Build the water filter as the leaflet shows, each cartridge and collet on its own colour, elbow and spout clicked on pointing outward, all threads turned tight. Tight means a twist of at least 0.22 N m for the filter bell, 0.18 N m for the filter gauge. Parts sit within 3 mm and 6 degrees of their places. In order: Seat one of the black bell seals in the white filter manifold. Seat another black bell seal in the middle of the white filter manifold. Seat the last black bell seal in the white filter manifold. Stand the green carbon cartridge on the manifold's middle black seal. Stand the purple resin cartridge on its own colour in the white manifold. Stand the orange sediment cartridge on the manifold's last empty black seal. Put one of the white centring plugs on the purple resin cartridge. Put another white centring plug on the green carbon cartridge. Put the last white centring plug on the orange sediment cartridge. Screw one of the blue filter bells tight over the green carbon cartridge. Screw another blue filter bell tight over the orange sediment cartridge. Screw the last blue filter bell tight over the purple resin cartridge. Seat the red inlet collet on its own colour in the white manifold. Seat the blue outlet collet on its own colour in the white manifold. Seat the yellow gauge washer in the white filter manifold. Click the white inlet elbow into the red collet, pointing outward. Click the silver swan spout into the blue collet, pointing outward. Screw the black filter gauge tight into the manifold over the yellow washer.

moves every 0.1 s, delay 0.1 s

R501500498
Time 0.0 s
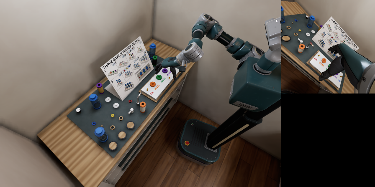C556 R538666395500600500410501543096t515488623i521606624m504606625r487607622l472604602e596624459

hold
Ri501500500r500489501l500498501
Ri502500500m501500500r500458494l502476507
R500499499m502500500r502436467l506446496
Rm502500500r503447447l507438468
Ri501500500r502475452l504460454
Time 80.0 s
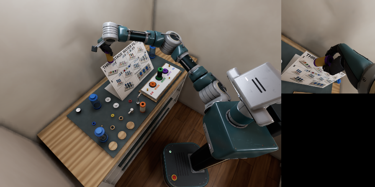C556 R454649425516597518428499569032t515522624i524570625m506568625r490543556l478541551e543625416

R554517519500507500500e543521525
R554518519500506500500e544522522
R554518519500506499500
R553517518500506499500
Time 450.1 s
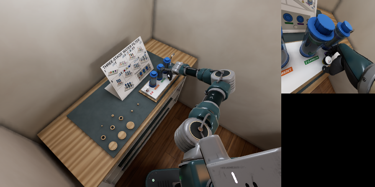C556 R559723441500600499495501600039t515520625i524573626m506574625r490541563l479539558e595633354

Rt500512500i500487500m500489500
Rt500501499i500498499m500492500
R499500498t501515496i498493497m500497498r500501499l500500499
Rt503529489i497486494m500491494r500500497l500500497
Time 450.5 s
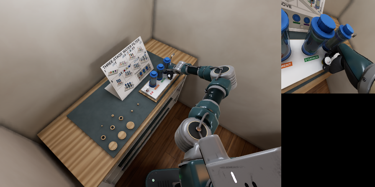C556 R559722442500600500487500599028t515523625i525567626m506567626r490540566l479539559e594628355

Rt504534487i497483495m500489494
R499499498500502500500t503527491i498486496m500491496r500500497
R499499498500511500500r500500497l501501498
R498499499500521500500r500500497l501501498
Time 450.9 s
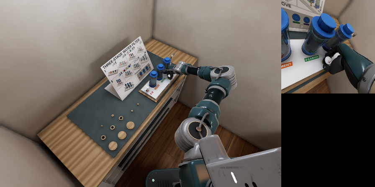C556 R559722441500600500489501599026t515526624i524567626m506567624r490540563l479539556e594628355

R499499499500527500500r500500497l501501498
R499499499500529500500r500500497l500500498
R499499499500529500500t504529489i498484495m499488495l500500498
R499499499500529499500t504526491i498486495m499490496r500501497l500500498
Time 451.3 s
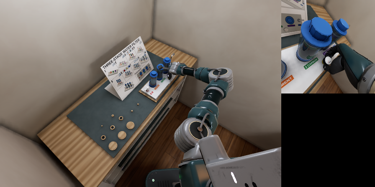C556 R559722441500600500525500597026t514526624i524567626m506567624r490540559l479540554e593632356

R499499499500529499500t505527490i498485495m499489496l500501498
R500499499500529500500t506528490
R500499499500529500500t508531488i497484495m500487495r499501499
R500498498499529500500t509535486i497483494m500485494
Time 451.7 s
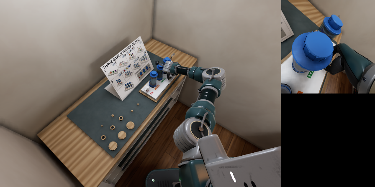C556 R559722442499600501560500580025t511526624i525566625m506567624r491541557l479541551e587635359

R500498498499529499500t510536485i496482494r499502499
R500498498499528500500t511536485
R500498498500522500500t513536485m498484493
R500498498500490500500
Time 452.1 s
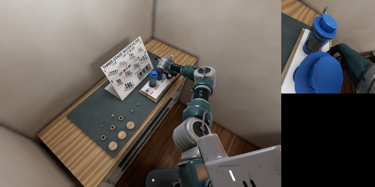C556 R559722442500600500586500551024t508527624i525565625m507568625r490542556l478541551e579638363

hold
R500498497t516536484
hold
R499499499500501500500
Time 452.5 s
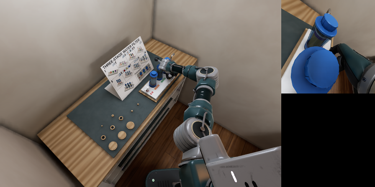C556 R559722442500600500578500562025t513527624i524566625m505567624r490543556l478541551e581637362

R499499499500504500500
R499498498500510500500
R499498498500512500500t512536484i497480493m500485494
hold
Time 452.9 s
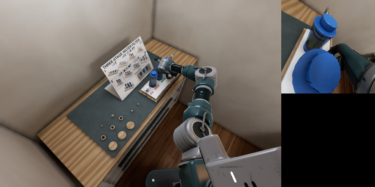C556 R559722442500600500583500556025t512527624i524566625m505567624r490543556l478541551e580637363

R500498498
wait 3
R500498498500502500500t515536484
hold
hold
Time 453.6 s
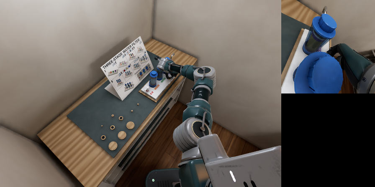C556 R559722442500600501584500553024t511527624i525566625m505568624r490543556l478541551e578638363

R500498498500502500500t513528490i497485495m500488496
R500497498500503500500t505510498i499495499m500496499
Rt500499500i500501500m500501500
Rt500499500m500501500
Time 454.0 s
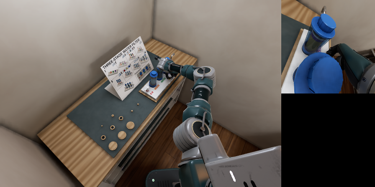C556 R559722442500600501586500552026t511526624i526566626m506568625r490543556l478541551e578638363

Rt500499500i499502500m500502500
Rt500499500i499502500m500502500
Rt501494500i499506500m500505500r500499501l500499501
Rt503493500i499507500m500505500r500497503l500499504
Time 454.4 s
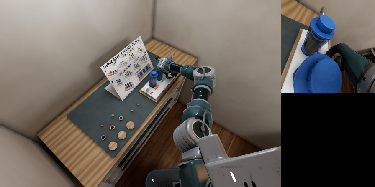C556 R559722442500600501586500551031t511524624i525569626m506571625r490543556l478541551e578638363

Rt503496500i499505500m500503500r500498506l500499503
R499500499t503499500i499501499m501500500r500499504l501499506
Rt502501500r500500503l501499504
Rt501501500i500499500r500500502l501499504
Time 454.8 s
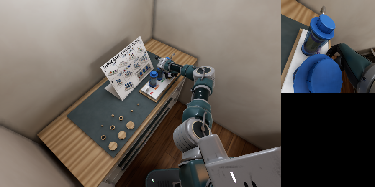C556 R559722442500600501586500551040t514519624i524574625m506574625r490540561l478540556e578638363

Rr500500502
R499499498r500500502
Rr500500502l500500501
R499495498r500500502
R499486498r500500502
R500472496500498500500t500495500i500506500m500506500
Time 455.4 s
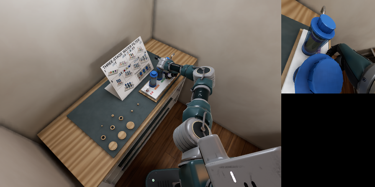C556 R559722442500600501586500551039t515519624i524574626m507574625r490540565l478539559e578638363

R500458491500496500500t500489500i500512500m500512500
R501451482500490500500t500484500i500516500m500516500
R500451471500483500500t500482500i500518500m500518500
R500455462500477500500t500481500i500518500m500518500
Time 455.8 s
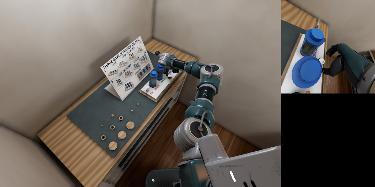C556 R559707439500600501583500556059t515510624i524584626m507584625r490540566l478539560e586630361

R500457457500474500500t500485499i500513499m500515500e544479467
R499465462500476500500i500507499
R499475472500482500500
R498484481499488500500i500503499
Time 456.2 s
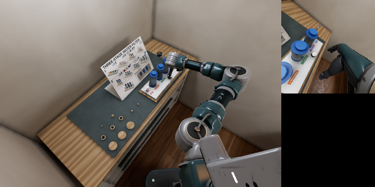C556 R559690424500600501561499579096t514491624i524601626m507604625r490540566l478539560e603621348

R498487485499490500500e506473490
R499487485500490500500e495443494
R500488485500491500500e481421497
R500489486500493500500e471423499
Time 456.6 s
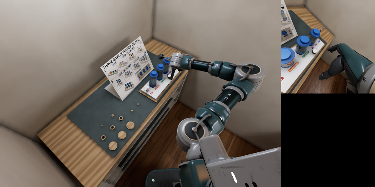C556 R559685418500600500547500588096t515490623i524602626m507604625r490540566l478539560e607609342

R499494491e476452501
hold
R500500499
hold
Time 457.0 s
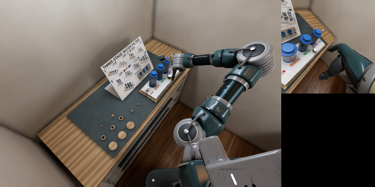C556 R559682414500600500541500591096t515490623i524602626m507605625r490540566l478539560e599587342

R500499498
hold
hold
hold
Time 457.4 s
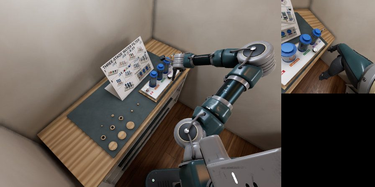C556 R559682414500600500542500591096t515490623i524602626m507605625r490540566l478539560e599588342

hold
hold
hold
hold
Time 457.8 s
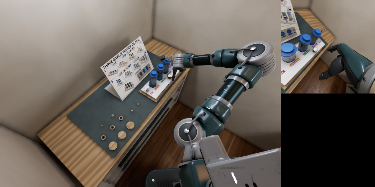C556 R559682414500600500542500591096t515490623i524602626m507605625r490540566l478539560e599588342

hold
hold
hold
hold
